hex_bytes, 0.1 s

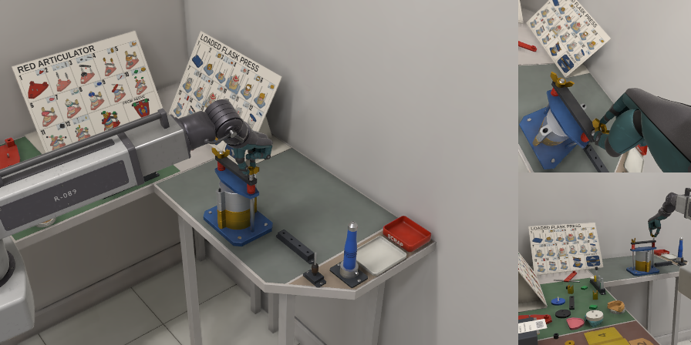R -34 971 1406, 2 100 1, 54 -2 84, 0, tips 15 33 122, 16 63 122, 7 33 73, -8 30 66, -17 31 59. Base. Camera 2029, -1 57 82, 100 1 0

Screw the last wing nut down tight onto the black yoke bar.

809802820800800800FFF800800800800800800800800800800800800800800800800800800
